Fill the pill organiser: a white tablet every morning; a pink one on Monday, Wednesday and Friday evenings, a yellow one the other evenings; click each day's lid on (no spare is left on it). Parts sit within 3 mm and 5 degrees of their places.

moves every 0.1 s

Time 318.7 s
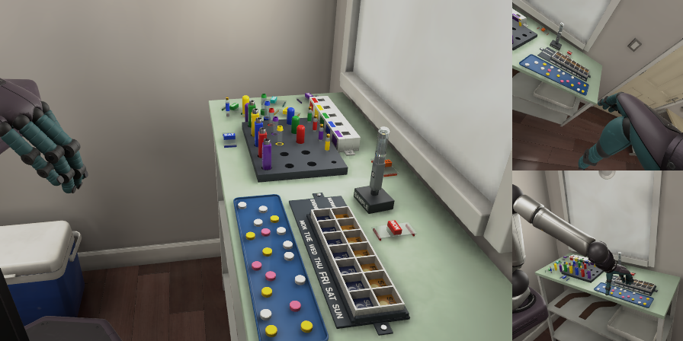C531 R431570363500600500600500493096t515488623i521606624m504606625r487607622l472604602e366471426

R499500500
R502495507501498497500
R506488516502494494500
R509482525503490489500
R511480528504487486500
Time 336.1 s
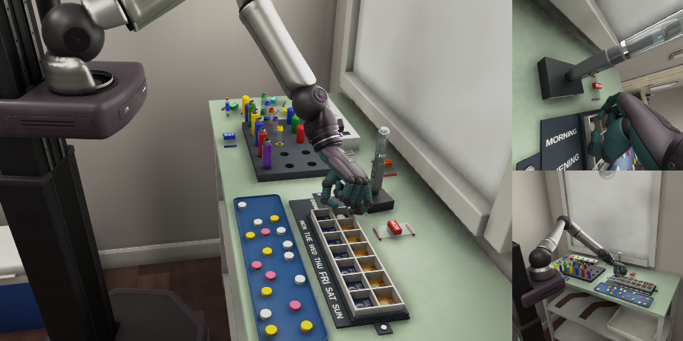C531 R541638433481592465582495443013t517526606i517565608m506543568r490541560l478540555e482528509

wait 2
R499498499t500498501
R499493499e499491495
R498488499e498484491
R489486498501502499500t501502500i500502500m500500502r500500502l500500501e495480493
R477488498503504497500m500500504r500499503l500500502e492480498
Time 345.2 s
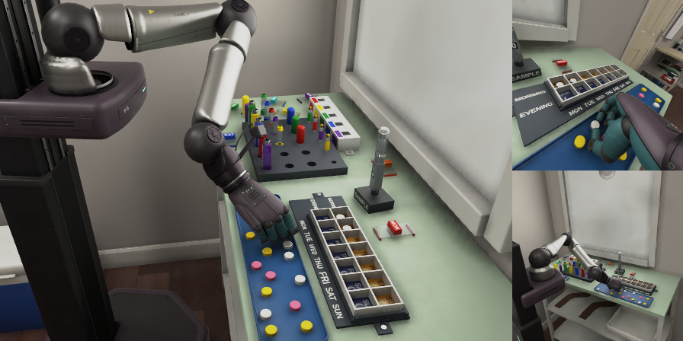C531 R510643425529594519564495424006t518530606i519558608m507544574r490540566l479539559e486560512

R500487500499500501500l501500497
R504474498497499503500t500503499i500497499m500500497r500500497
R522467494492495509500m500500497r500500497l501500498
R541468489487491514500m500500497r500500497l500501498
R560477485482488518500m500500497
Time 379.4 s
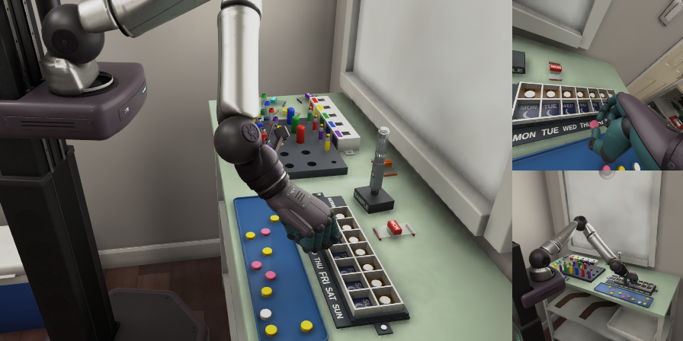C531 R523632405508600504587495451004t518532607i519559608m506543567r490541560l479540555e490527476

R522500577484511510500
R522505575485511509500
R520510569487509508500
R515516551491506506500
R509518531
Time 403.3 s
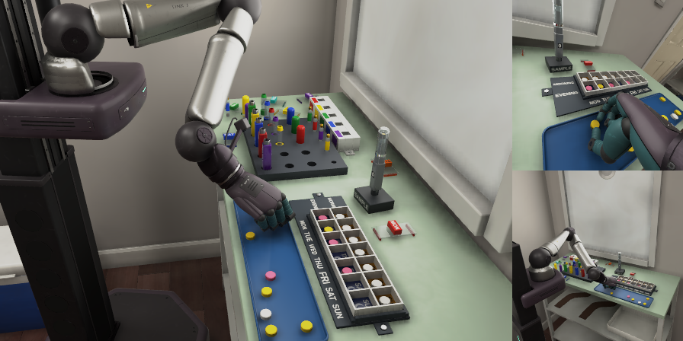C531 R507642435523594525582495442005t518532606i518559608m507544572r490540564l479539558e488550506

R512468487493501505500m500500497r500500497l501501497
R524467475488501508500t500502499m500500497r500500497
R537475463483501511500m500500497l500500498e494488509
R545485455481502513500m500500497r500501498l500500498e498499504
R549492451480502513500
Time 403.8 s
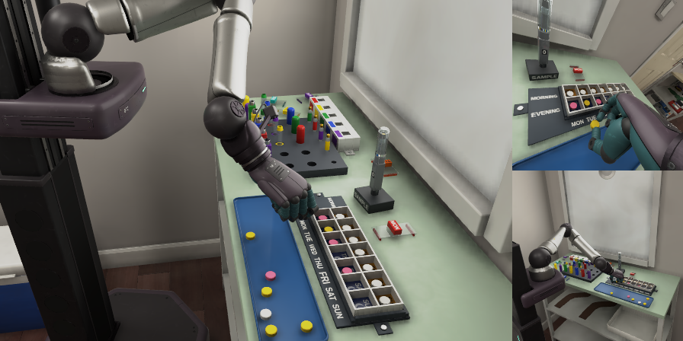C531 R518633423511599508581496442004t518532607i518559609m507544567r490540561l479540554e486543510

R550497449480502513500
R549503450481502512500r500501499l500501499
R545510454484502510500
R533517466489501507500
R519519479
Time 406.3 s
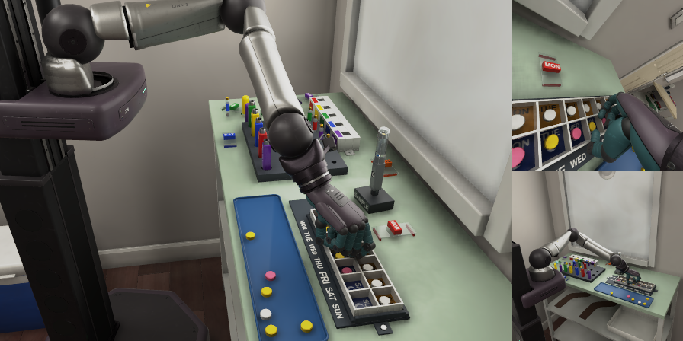C531 R536639403496599486581495441013t517527606i517567608m507543570r490541561l479539556e490551500

Rm500500503l500500503
R498500501t500498500i500499499r500499504
R498496501t500502500i500497499m500500499r500499501l500501499
R498490501m500500497r500500498l501500497
R493485497500501499500l501500497
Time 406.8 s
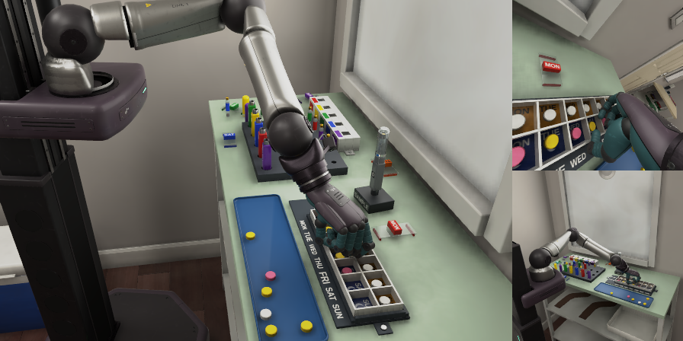C531 R536638404496599486581495441011t517528605i518565607m507544572r490541564l479539558e490551501

R484484491501503499500t500499501i499502501m500500502r500500502l500500502
R468488481504510497500t500499501r500500502l500500502e502492491
R452493471508521493500
R439497464511531489500i500501500r500500502l500500501
R432499461512536485500
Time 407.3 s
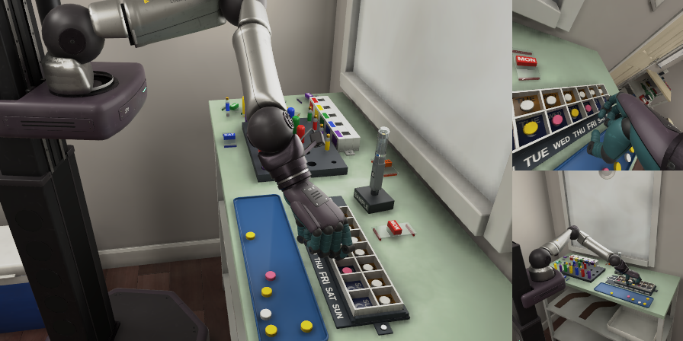C531 R524634397500600492569495428013t517527606i517567608m507543574r490541565l479539559e491546497

R433505461511537484500
R437515464509534484500
R450524472506527488500
R467527482504517493500
R483523492
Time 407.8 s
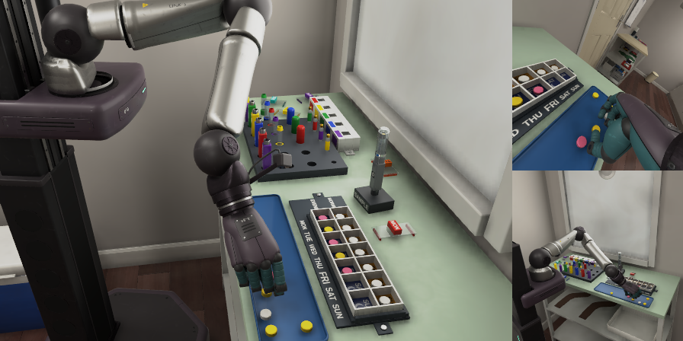C531 R503640384517599501533495406013t517527606i517567608m507543574r490541566l479539559e494548485

R493515497
hold
hold
hold
hold
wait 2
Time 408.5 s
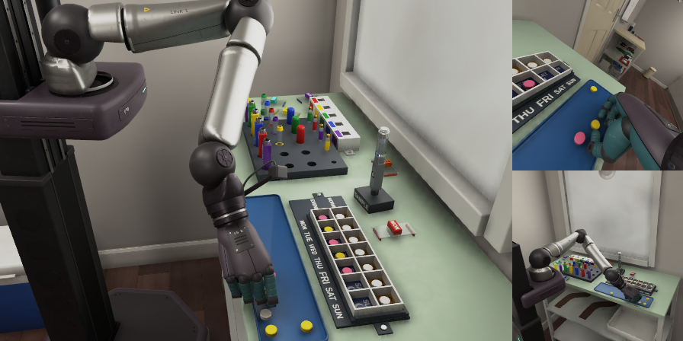C531 R501643384518598501531495405013t517527606i517567608m507543574r490541566l479539559e494552484

Rt500505500i500495500
hold
hold
Ri501495500
Ri500495500
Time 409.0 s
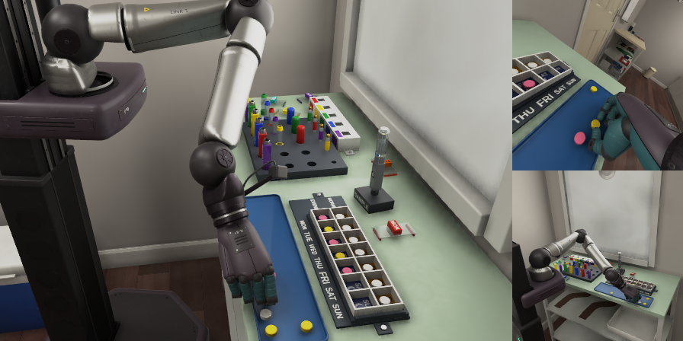C531 R501643384518598501531495405005t517532606i518561608m507543574r490541566l479539559e494552484

Rt500497500
R499500501t500499499i500499499
R499498501t501502498i501498498m500500498r500500498l500500499
R499490501499500500500t501504499i501497499m500500497r500500497l501500497
R502480500499497501500m500500497
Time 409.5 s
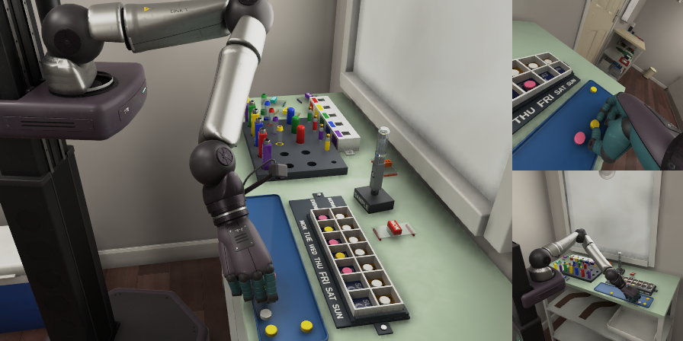C531 R501642384518598500531495405005t518532606i519559608m507544572r491541564l479539558e494551484

R515470500497490507500m500500497r499500497
R530467501494481513500i500496498m500500497r499500497l500500498
R547473502491475517500m500500497l500500498
R559483503488471519500e498498511
R565492503486470519500m500500498r500501498l500501498e500511509
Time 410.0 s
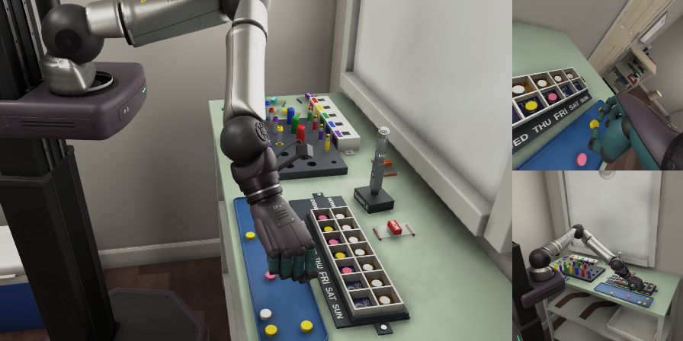C531 R515633384500600494556494417004t518532607i518559608m507544568r490540561l479539555e493544487

R567498503485470518500e501519508
R564505503485472516500e502526505
R557512504487476512500
R541517503491484508500
R524517502
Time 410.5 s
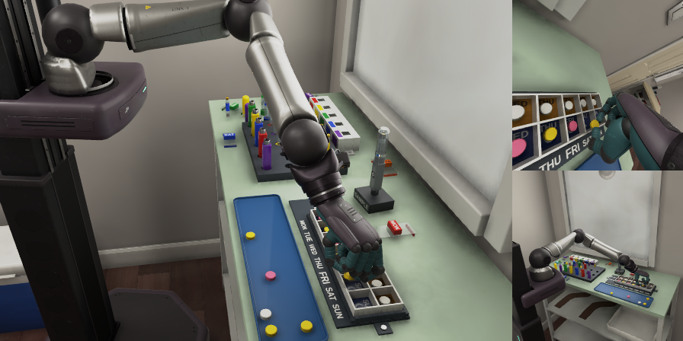C531 R537636385487596475580495440004t518532607i518559608m507544567r490541559l478540554e493552489

R510513500
R503508500
hold
hold
hold
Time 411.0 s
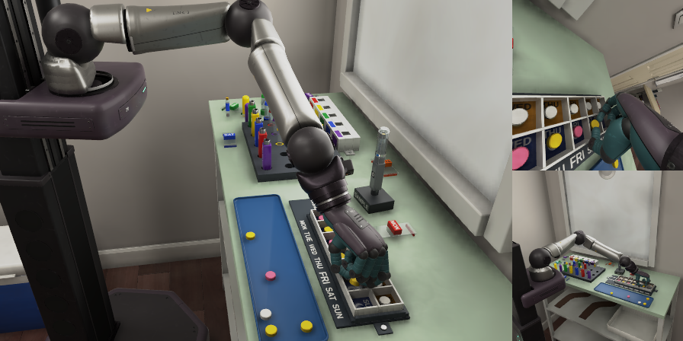C531 R538639385487596474581495442004t518532607i518559608m507544567r490541559l478540554e494555488

hold
hold
Rt499502498m500501499
hold
hold
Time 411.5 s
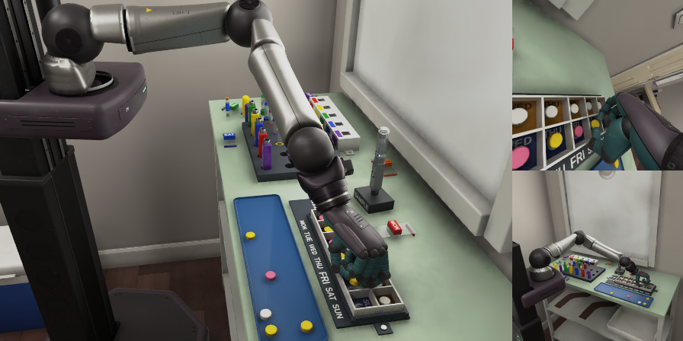C531 R538639385487596474581495442005t518532607i518559608m507544566r490541559l478540554e494555488

hold
Rt500501499i501497498
Rt500501500i500499500
Rt500499500i500501500
Rt500496500i499504500
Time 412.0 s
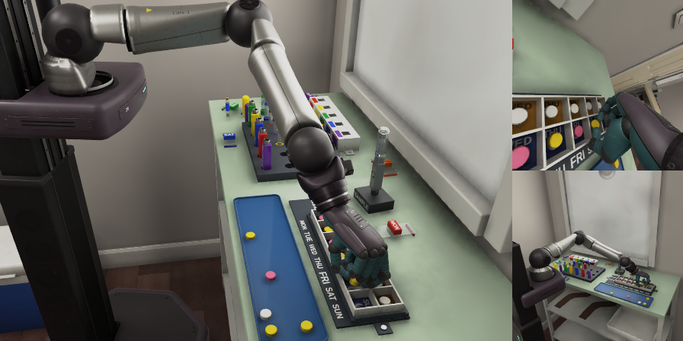C531 R538639385487596474581495442005t517532606i518560608m507545566r490541559l478540554e494555488

Rt500494500i499507499
Rt500492501m500499504r500500502l500499502
Rt500493501m500499505r500499505l501498503
Rm500500506l501498503
Rt501495501m499500505r500500504l501499503
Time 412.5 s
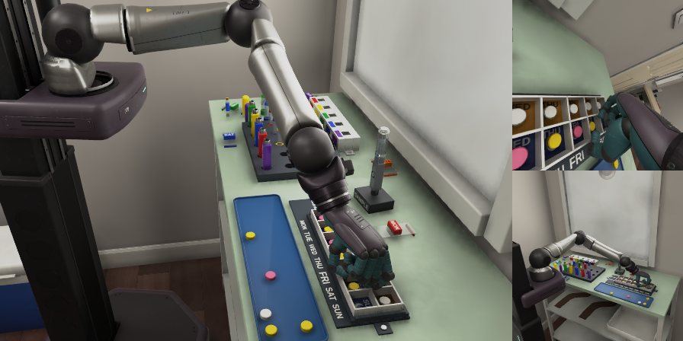C531 R539638384487596474581495442014t516526606i517566608m507544572r490540564l479538557e494555488

Rt501497500r500500503l500501503
R498498501t501501500i501497499m500500501r500500501l500501501
R498492501m500500497r500500497l500501499
R497487499t500501500r500500497l501500497
R491484493501500498500i499502501m500500501r500500501l500500501
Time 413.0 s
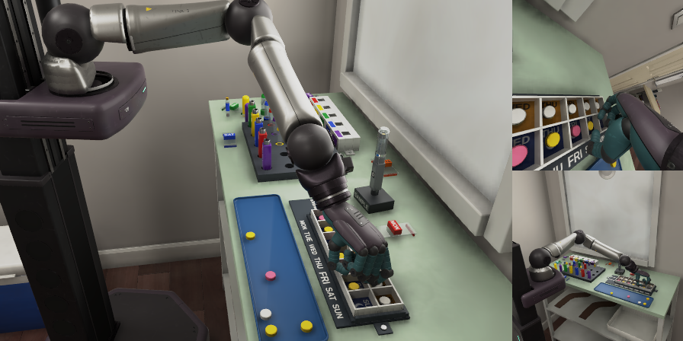C531 R538636385487596474581495442012t517527606i518564607m506544571r490540563l479539557e494554488

R482487484505500496500m500500503r500500502
R469492473514499490500t500500501l500500502e504488461
R461496465524498483500r500500501l500500501
R456498460530497478500
R456501458532497476500
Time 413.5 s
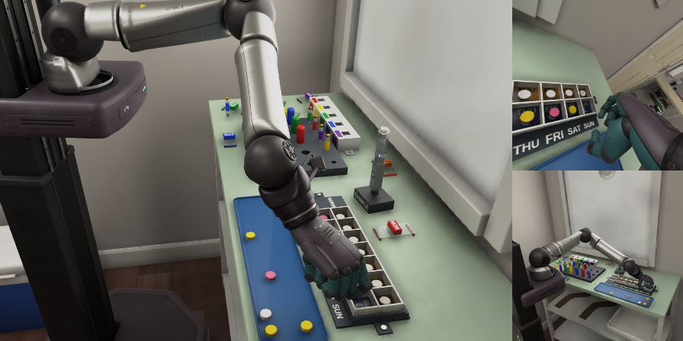C531 R527635375503600497581496442013t517527607i517567608m506544574r490540566l478539559e494548473

R459511462530497477500
R465521468526498480500
R475525479518499486500e483519437
R486522489
R494515496
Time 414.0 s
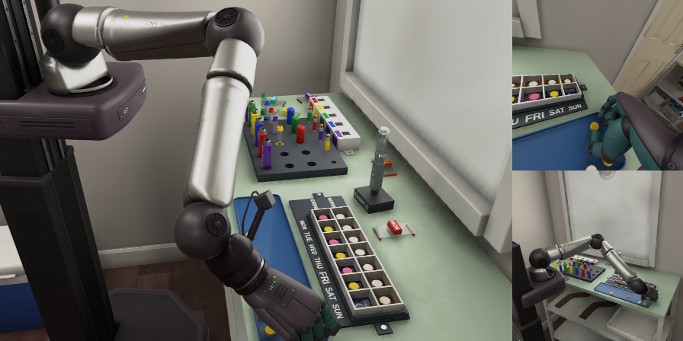C531 R517642366524594525582495442013t517527607i517567608m506544574r490540566l478539559e489551442

R498508500
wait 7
R499499501
hold
hold
R499498502t501505500i501495500
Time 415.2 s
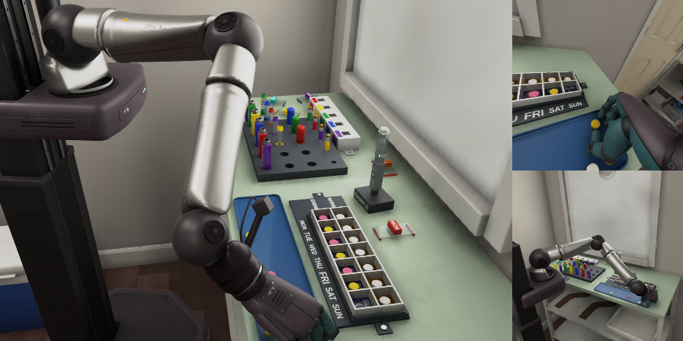C531 R517643366524594525581495442013t517527607i517567608m506544574r490540566l478539559e488552441

hold
Ri501495500
Ri500495500
Ri500495500
Rt499501500i500495500
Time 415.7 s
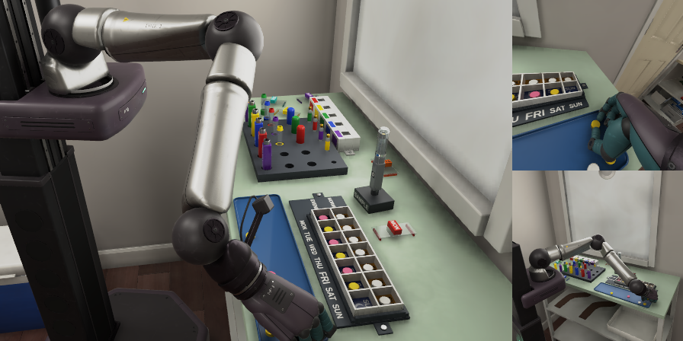C531 R517643366524594525581495442005t518532607i518560609m506544574r490540566l478539559e488552441

Rt500499499i501498499
R499498501t500501498i501497498m500500497r500500498l501500498
R500490501499500501500r500500497
R502480502497500502500t500504498i500496498m500500497l501501497
R513470507491501507500m500500497r500500497
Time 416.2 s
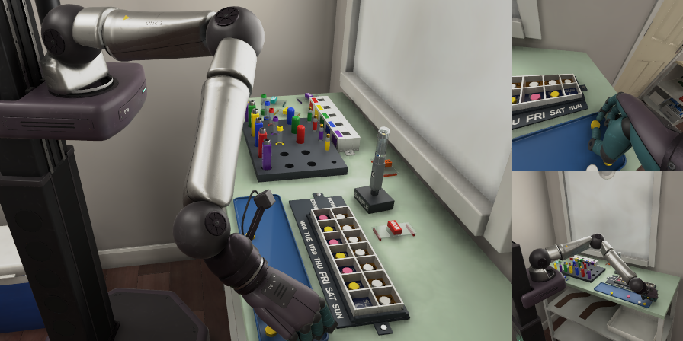C531 R517640366523594524581495442005t518532607i518559608m506544571r490540563l479540557e489551442

R526466514483501512500t500503499m500500497r500500497l500500498e515484557
R542472521477502516500m500500497l500500498
R551484526474502518500
R554499526476502517500t500503498m500500498r500501498l500501498
R550510524479502514500
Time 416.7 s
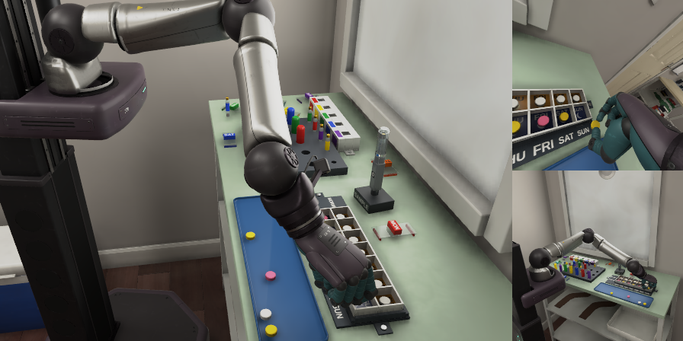C531 R533634373502600496581496442005t518532607i518559608m506544567r490541560l479540554e494548466

R536515516485501509500
R521516510e501520520
R509512504
hold
R501503501
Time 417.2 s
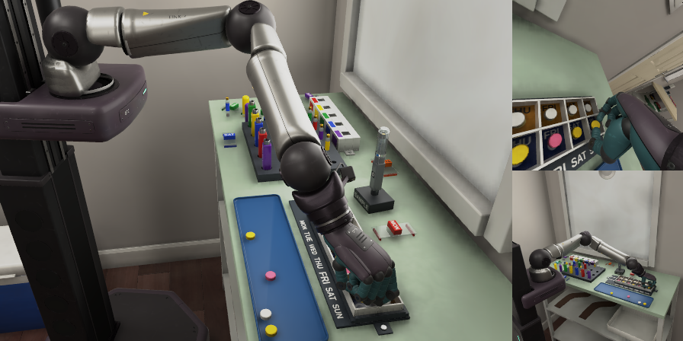C531 R540638376496599486581495442005t518532607i518559608m506544567r490541559l478541553e495554474

hold
hold
R499500500
hold
hold
Rr500501500
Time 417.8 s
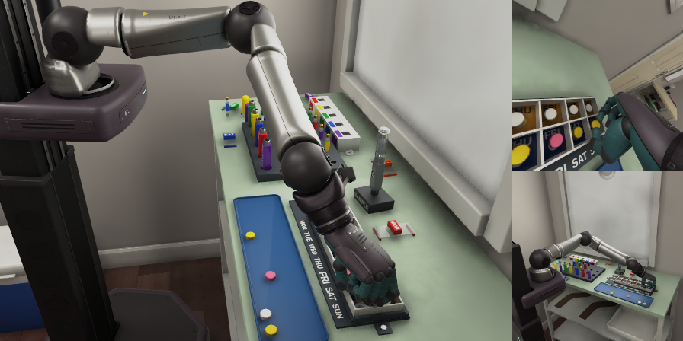C531 R540639376496599486581495442004t518532607i518560609m506544567r490541559l478541553e495555474

Rt500501499i500497498
Ri500499500r499500500
Rt500499500i500501500r500499500
Rt500496501i500503500
Rt500494501i500505499
Rt500492500i499507499m500500503r500500502l500499502
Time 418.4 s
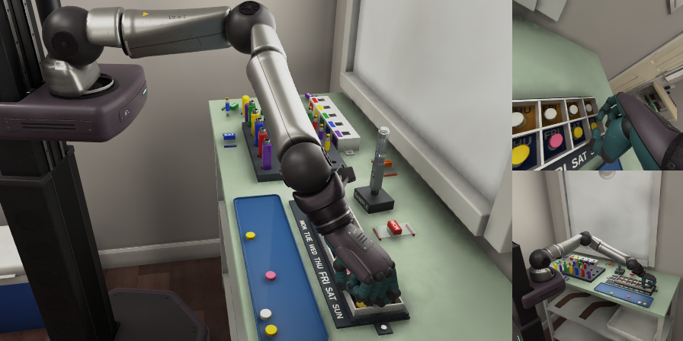C531 R540639376496599486581495442008t517530606i518562608m506544567r490541559l478541553e495554474

Rt500493500m500500505l501498503
Rt500493501i499503500m500500506l501498503
Rm500500505r500500502l501499503
Rt500498501i500499500r500500505l500500504
R498498502t501501500i501497499m500500499r500500502l500501501
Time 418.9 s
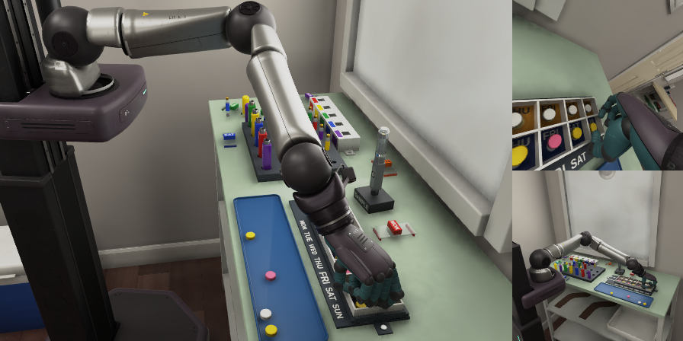C531 R540639375496599486581495442014t516527606i517567608m506543574r490541563l479538558e495555474

R498493502m500500497r500500499l500501499
R499486501t501501500i500497499
R499477496504500499500t501499501i500502501m500500502r500500502l500500502
R498472489508501498500i499503501r500500502l500500502
R496475478511501497500m500500502
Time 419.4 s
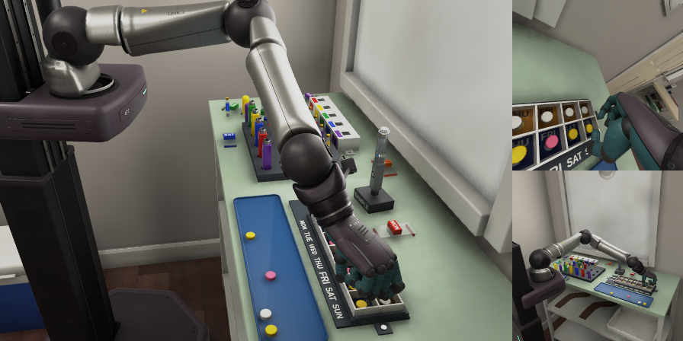C531 R540633375497599489581496441012t517528606i518566608m506543573r490541565l479539559e494550473

R495483470512501497500m500500501r500500502l500500501e496490456
R495491474509500497500e496496464
R497496483e498502476
hold
R499498497
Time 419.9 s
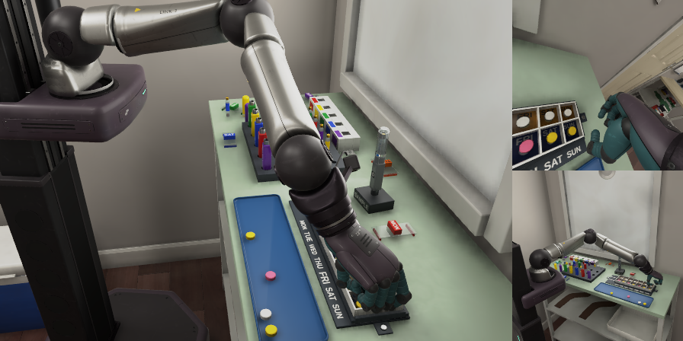C531 R539629367500600500581500441013t518527606i517567608m506543574r490540566l478539560e493548461

hold
hold
hold
hold
Rt503501501i500503502m500500501
Rt525514502i499521509m499499515r500499504l500500501
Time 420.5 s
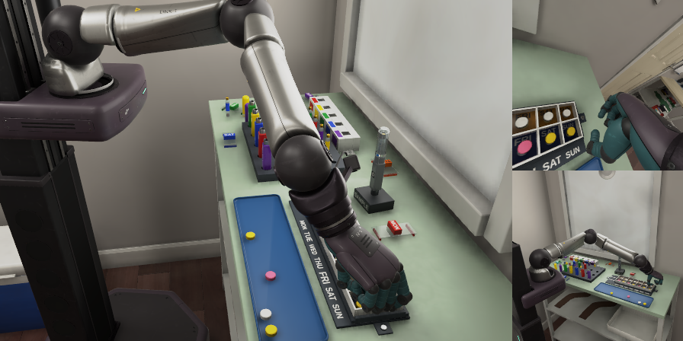C531 R539629367500600500581500441013t519528607i517569609m506543575r490540566l478539560e493548461

Rt543533495i501546507m497528545r498509534l499501516
Rt545550482i506563493m497581545r494551554l492522540
Rt523557470i508554481m499602516r492595533l483566536
Rt497550468i508528485m501580488r494596498l481581510
Rt489531479i505510492l485558490
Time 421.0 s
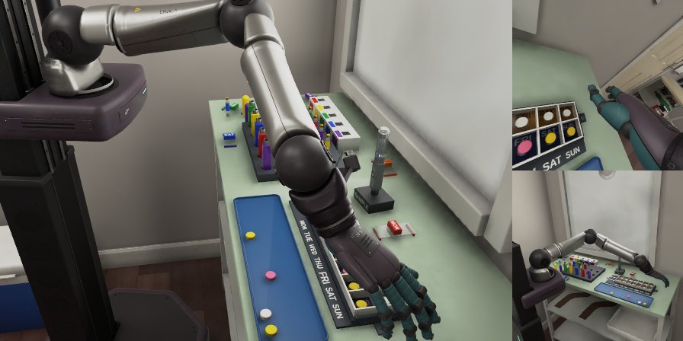C531 R539629367500600500581500441030t565596578i524639601m504643611r482634608l460609598e493548461

Rt491512491i503500500m500508494r500520484l496518490
Rt498496506i502493507m500476514r500495504l499501498
Rt494488515i503486512m500421512r503447522l502482510
Rt485482518i502475517m501397473r506403499l512440506
Rt477482514i502481513m501421445r507407457l519423475
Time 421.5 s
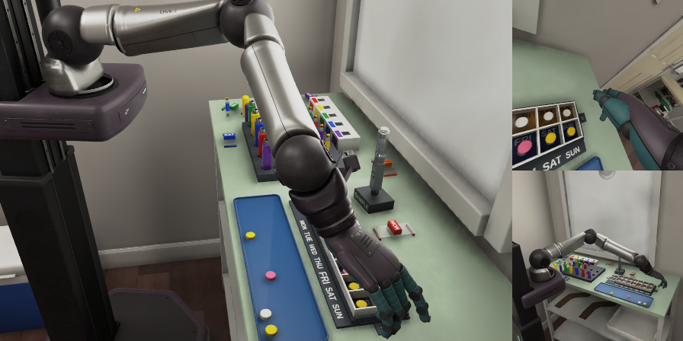C531 R539629367500600500581500441000t549589590i529621615m505553607r482567615l466577604e493548461

Rt481486508i501488507m501467448r508446441l515442453
Ri500493504r503487460l509480458
Rt496498499i500494502m500500493l503500481
Rt499498500m500501495r500501494l501501494
R496500504i500498501m500501496
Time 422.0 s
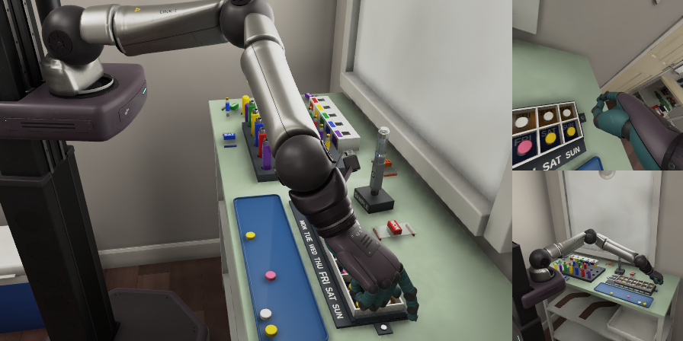C531 R539629367500600500581500441000t533580594i529610621m505539567r490537562l478537556e493548461

R490501510m500501497
R482502519t500499500
R472503529t499500500r500500499
R466506536
R464512538e500492533
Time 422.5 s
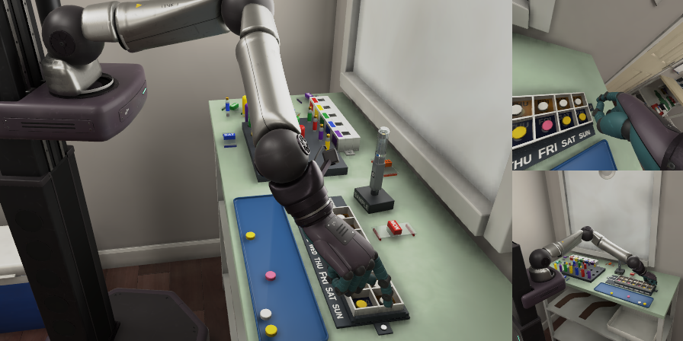C531 R531631376501600500581499441000t533578595i529610622m505540564r490538559l478537554e494544468

R470517532e501502526
R480520520501500501500
R489518510
R495514503
R498509501
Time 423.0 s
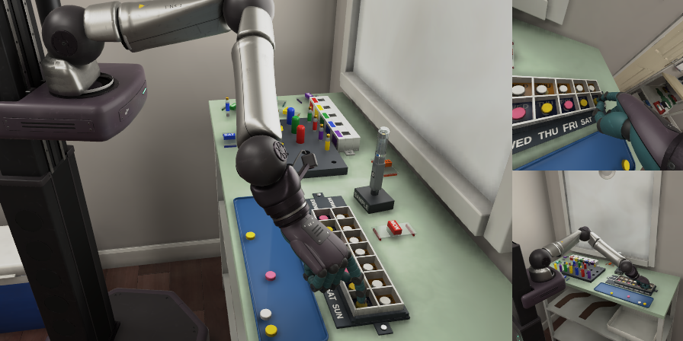C531 R525637382500600500581500441000t532578595i529610622m505540564r490538559l478537554e494546474

R499504501
R500501502
R501500502
R501500502
hold
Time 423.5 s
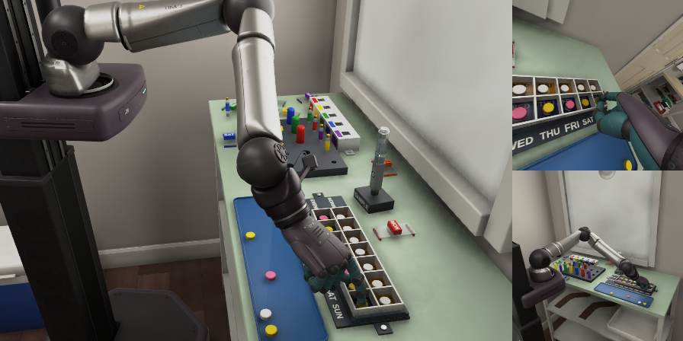C531 R525638383500600500580500441000t532578595i529610621m505540564r490538559l478537554e494546474

R500498501
R499495501
R499488502
R499481504
R501479515
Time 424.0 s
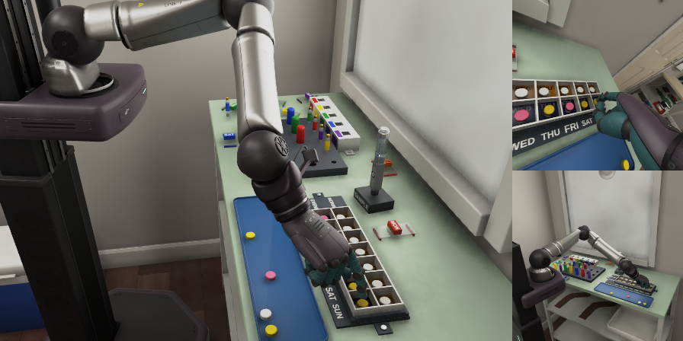C531 R525635384500600500580500441000t532578595i529610622m505540564r490538559l478537554e494544475

R505483532e495486532
R508490549e493488546
R509495560
R509500563
R508505562
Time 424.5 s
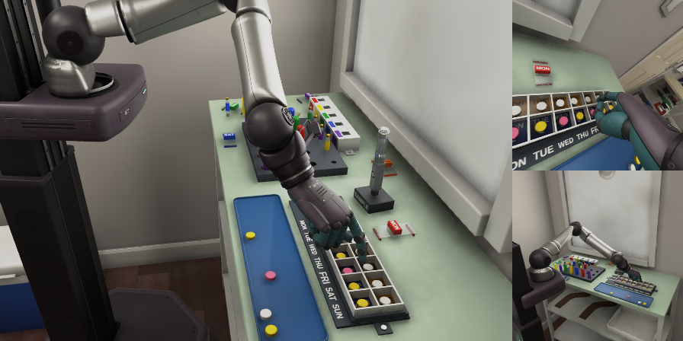C531 R529632403500600500580500441000t532578595i529610622m505540564r490538559l478537554e491539491

R507511550
R504517533
R502519516
R500516505
hold
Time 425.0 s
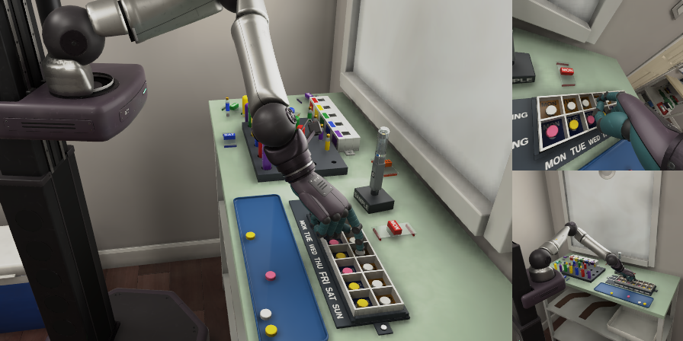C531 R531637414500600500580500441000t532578595i529610622m505540564r490538559l478537554e489540500

R499505499
R499501498
R499501497
R499500497
hold
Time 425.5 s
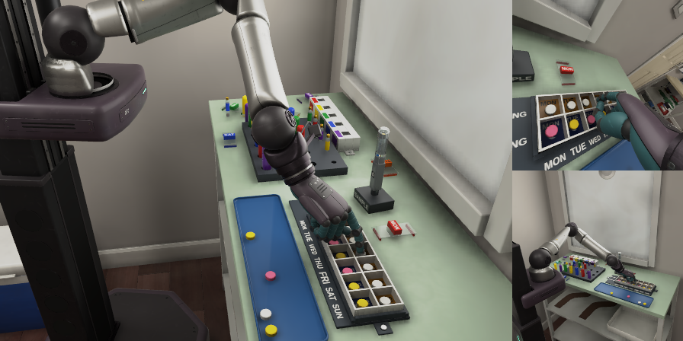C531 R531638413500600500581500441000t532578595i529610621m505540564r490538559l478537554e489541500

R499498498
R499495499
R498488500e497493504
R497481503
R490479513
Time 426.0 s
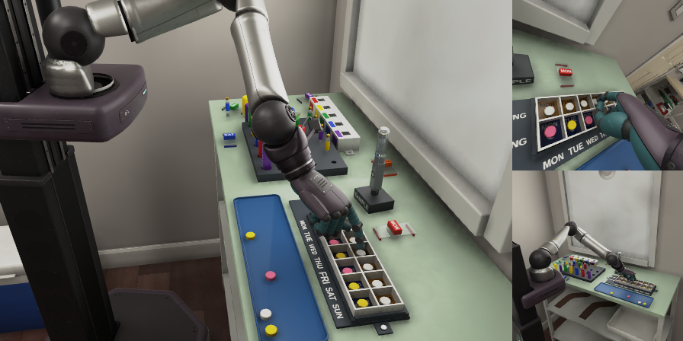C531 R530635413500600500581500441000t532578595i529610622m505540564r490538559l478537554e489540501

R479483528
R470492541
R465501549
R469510543
R479517528
